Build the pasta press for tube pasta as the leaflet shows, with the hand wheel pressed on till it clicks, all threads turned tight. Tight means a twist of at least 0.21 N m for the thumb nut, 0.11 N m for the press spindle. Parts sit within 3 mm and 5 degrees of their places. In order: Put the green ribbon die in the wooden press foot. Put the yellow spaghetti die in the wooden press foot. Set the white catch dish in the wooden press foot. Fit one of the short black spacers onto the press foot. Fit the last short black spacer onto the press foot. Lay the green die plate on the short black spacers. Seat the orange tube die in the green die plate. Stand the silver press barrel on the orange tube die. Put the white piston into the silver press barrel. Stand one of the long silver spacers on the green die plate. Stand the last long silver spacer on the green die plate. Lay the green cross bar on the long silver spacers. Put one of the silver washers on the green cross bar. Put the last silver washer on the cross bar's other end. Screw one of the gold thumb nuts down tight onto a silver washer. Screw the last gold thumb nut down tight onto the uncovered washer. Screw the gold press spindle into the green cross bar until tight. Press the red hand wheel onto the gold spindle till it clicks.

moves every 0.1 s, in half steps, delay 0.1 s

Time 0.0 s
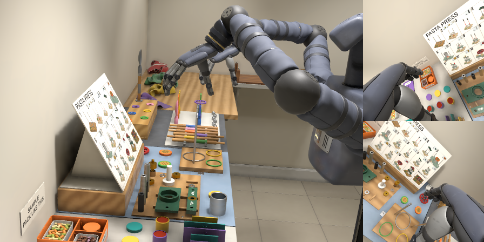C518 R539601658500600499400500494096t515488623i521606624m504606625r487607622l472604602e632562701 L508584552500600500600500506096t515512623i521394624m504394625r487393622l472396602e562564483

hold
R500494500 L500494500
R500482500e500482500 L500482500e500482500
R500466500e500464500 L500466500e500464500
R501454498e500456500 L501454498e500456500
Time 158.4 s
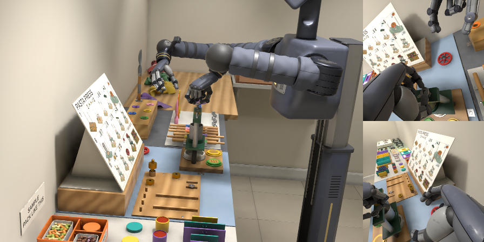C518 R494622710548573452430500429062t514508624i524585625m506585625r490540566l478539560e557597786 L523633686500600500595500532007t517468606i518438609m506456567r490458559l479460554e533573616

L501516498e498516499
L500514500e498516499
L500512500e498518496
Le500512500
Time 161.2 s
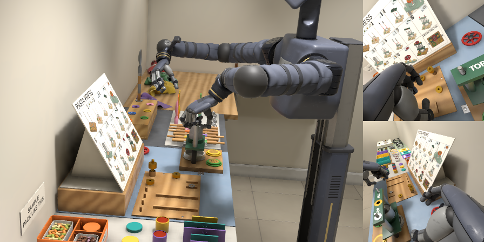C518 R494622710548573452430500429062t514508624i524585625m506585625r490540566l478539560e557597786 L519642631500600500600500508018t517476606i517430607m506457574r490459566l479461559e552578554

L496570424500512500500
L495578431499512502500e559528452
L496582446499512502500e542530472
L496582462500510500500e529534482
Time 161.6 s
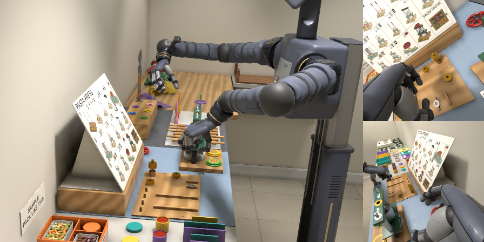C518 R494622710548573452430500429062t514508624i524585625m506585625r490540566l478539560e557597786 L518658614500600500600500499018t517476606i517430607m506457574r490459566l479461559e566585540

L499566479e512528494
L500542493
L500520500
L500506500500500500500
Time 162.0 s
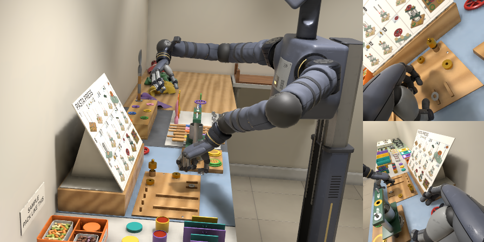C518 R493622710548573452430500429062t514508624i524585625m506585625r490540566l478539560e557597786 L518672609500600500600500494018t517476606i517430607m506457574r490459566l479461559e570591538

hold
hold
L500514500
L500530500
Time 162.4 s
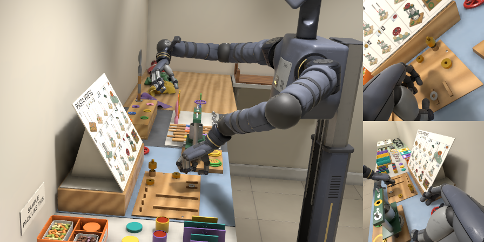C518 R494622710548573452430500429062t514508624i524585625m506585625r490540566l478539560e557597786 L518673609500600500600500494018t517476606i517430607m506457574r490459566l479461559e570591538

L500542500
L498544499
L500536500
L500526500
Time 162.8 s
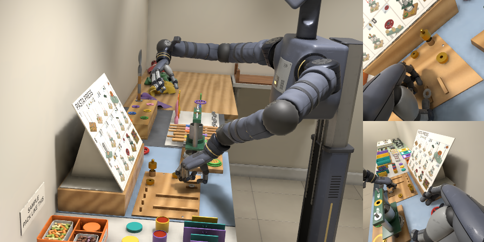C518 R494622710548573452430500429062t514508624i524585625m506585625r490540566l478539560e557597786 L518682609500600500600500494018t517476606i517430607m506457574r490459566l479461559e569596540

L500512500
hold
L502502501
hold
Lt500496500i500503501
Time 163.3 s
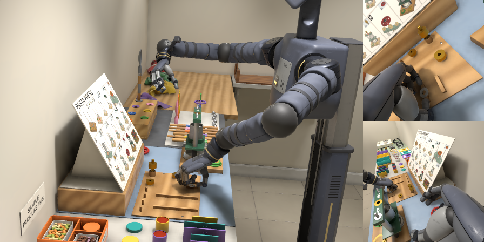C518 R494622710548573452430500429062t514508624i524585625m506585625r490540566l478539560e557597786 L518684609500600500600500494018t517476606i517430607m506457574r490459566l479461559e569598541

Lt500495500i500504501
Li500504501
Li500504500
Li500505500
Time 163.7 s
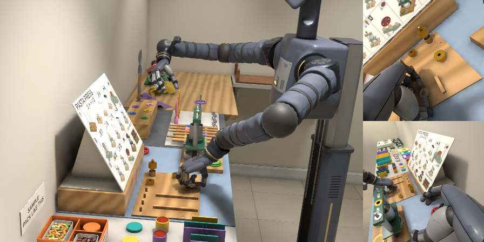C518 R494622710548573452430500429062t514508624i524585625m506585625r490540566l478539560e557597786 L518684609500600500600500494012t517472606i517434607m506457574r490459566l479461559e569598541

Lt500498500
Lt500497500i500504500
Lt500497500i500504500
Li500502500
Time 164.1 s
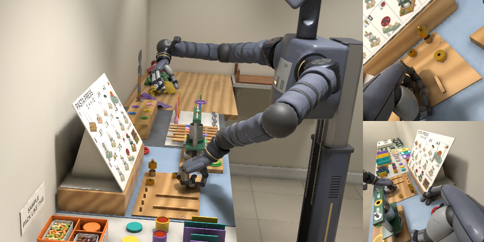C518 R494622710548573452430500429062t514508624i524585625m506585625r490540566l478539560e557597786 L518684609500600500600500494007t517470606i518438607m506457574r490459566l479461559e569598541

Lt500499499
L501500498t501498498i501503498m500500497r500500497l500500497
L501488498e500488497
L500472500t501496498i501505498m500500497r500500497e499478494
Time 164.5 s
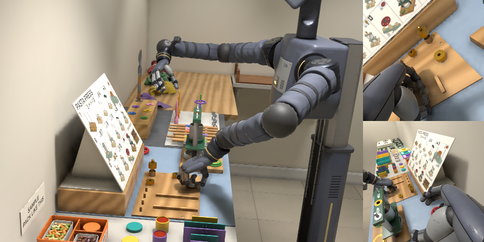C518 R494622710548573452430500429062t514508624i524585625m506585625r490540566l478539560e557597786 L518684609500600500600500494007t518469606i518438608m506457572r490459564l479461558e569598541

L499458502t500497499m500500497r500500497l501499498e502472491
L501448506m500500497l501499498e503474492
L501432521m500500497r500500497l501499498e493468500
L504418538m500500497l500500498e480464510
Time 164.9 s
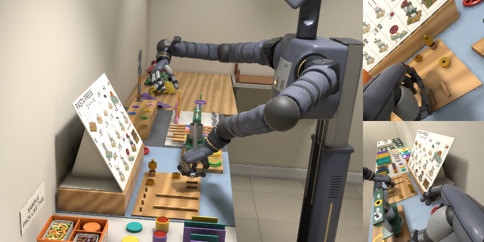C518 R494622710548573452430500429062t514508624i524585625m506585625r490540566l478539560e557597786 L518674610500600500600500494007t518469607i518438608m506457568r490459561l479460555e569593539

L504412554e467462520
L504414564m500499498r500499498l500499498e456462532
L505416569e450462539
Re500500500 L505418572e449458547
